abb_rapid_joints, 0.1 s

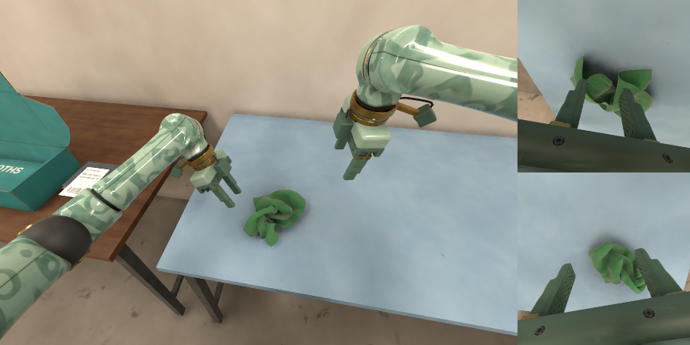R joints 105 42 -88 106 124 -111 10, 507 -186 239, 17 -1 -99, -99 -1 -17, 73. L joints 61 20 -47 77 115 -114 -25, 523 68 92, -17 -48 -86, 96 -27 -4, 39. Torso joints 308. Base. Head 0 45. Camera 160 0 546, 71 0 -71, 0 -100 0
T_ROB_R: MoveAbsJ [104.9,42.2,-87.7,106.2,123.7,-111.4,9.7], vmax, fine, tool0;
T_ROB_R: g_MoveTo 73.4;
T_ROB_L: MoveAbsJ [60.7,19.9,-47.4,77.3,115.0,-114.0,-24.5], vmax, fine, tool0;
T_ROB_L: g_MoveTo 39.3;
Set_torso [307.6];
Set_base [0.0,0.0,0.0];
Set_head [-0.1,45.0];

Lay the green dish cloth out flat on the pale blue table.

T_ROB_R: MoveAbsJ [104.9,42.2,-87.8,106.2,123.7,-111.4,9.7], vmax, fine, tool0;
T_ROB_L: MoveAbsJ [56.4,21.0,-44.5,78.0,118.6,-113.2,-32.1], vmax, fine, tool0;
T_ROB_L: g_MoveTo 36.3;
Set_base [0.0,0.1,0.0];
